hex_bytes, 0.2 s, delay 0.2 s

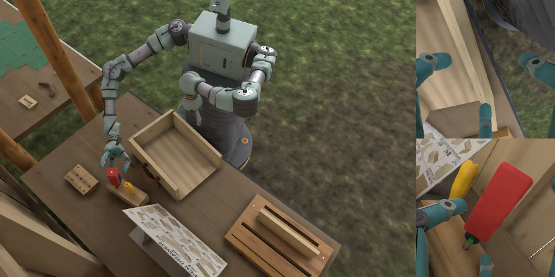R -387 1222 562, 25 0 -97, -97 0 -25, 120, tips 0 -34 147, 76 44 144, -71 41 146. L -48 1174 844, 4 100 0, 53 -2 85, 90, tips 0 53 146, 46 -27 146, -46 -27 147. Base. Camera 2141, 2 86 52, 100 -2 0

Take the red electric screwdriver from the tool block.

80180281E8008008002828008008008008008008008008008008008008008008005D0800800800800800800800800800800800800
